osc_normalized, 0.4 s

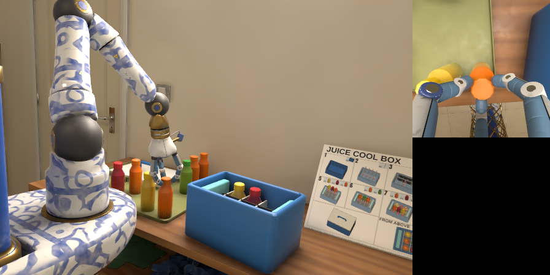R 401 10 139, 20 -2 -98, -56 -83 -10, 32, tips 0 -23 147, 22 13 147, -20 12 147. Base. Camera -398 -620 493, 84 51 -20, 53 -85 6

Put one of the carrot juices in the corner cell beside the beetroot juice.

[0.000, 0.000, 0.000, 0.000, 0.000, 0.000, 0.82, 0.000, 0.166, -0.094, -0.209, -0.124, -0.149, 0.205, -0.115, -0.148, 0.000, 0.000, 0.000]
